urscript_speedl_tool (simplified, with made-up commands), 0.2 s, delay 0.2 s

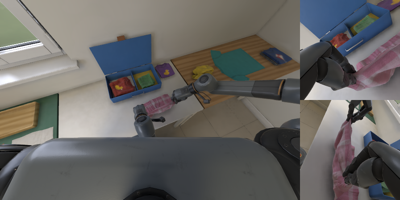R 178 597 293, -2 100 4, -100 -2 -5, 0, tips 14 42 124, 24 49 124, 6 54 127, -13 48 121. L -43 600 205, 2 100 7, 38 5 -92, 0, tips 15 -40 124, 24 -52 125, 6 -49 124, -13 -47 121. Base. Head 0 63. Camera 745, 0 89 45, 100 0 0

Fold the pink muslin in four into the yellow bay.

right: speedl(in_tool([0.021, -0.008, 0.023, 0.04, 0.05, 0.01]), a=5)
right: rq_move(255)
right: set_thumb([0.000, 0.000, 0.000])
right: set_index([0.000, 0.000, 0.000])
right: set_middle([0.000, 0.000, 0.000])
right: set_ring([0.000, 0.000, 0.000])
left: speedl(in_tool([-0.002, 0.028, 0.023, -0.06, -0.03, -0.01]), a=5)
left: rq_move(255)
left: set_thumb([0.000, 0.000, 0.000])
left: set_index([0.000, 0.000, 0.000])
left: set_middle([0.000, 0.000, 0.000])
left: set_ring([0.000, 0.000, 0.000])
set_base([0.000, 0.000, 0.00])
set_head([0.00, 0.00])
